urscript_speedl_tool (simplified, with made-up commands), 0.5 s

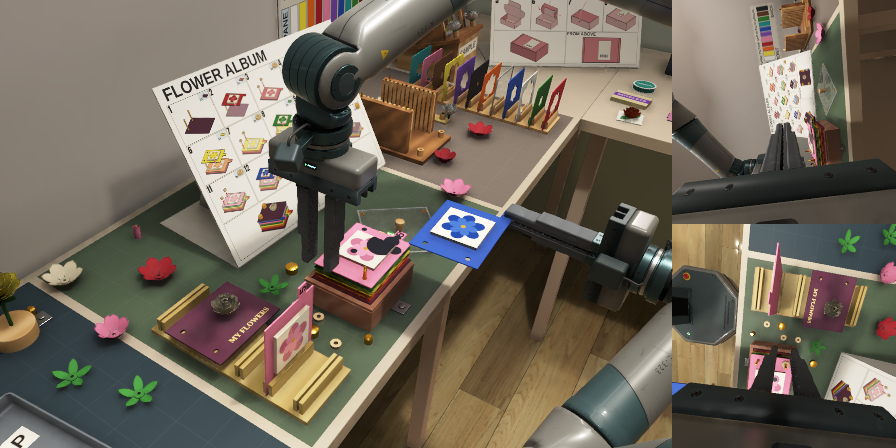R -8 517 630, 0 100 0, -84 0 54, 24. L 259 482 680, -79 0 62, 0 100 0, 1. Base. Camera 631, 1 59 81, 100 -2 0

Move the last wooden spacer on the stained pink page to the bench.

right: speedl(in_tool([-0.053, 0.013, 0.020, 0.00, 0.00, 0.00]), a=5)
right: rq_move(208)
left: speedl(in_tool([0.001, 0.000, 0.000, 0.00, 0.00, 0.00]), a=5)
left: rq_move(249)
set_base([0.000, 0.000, 0.000])
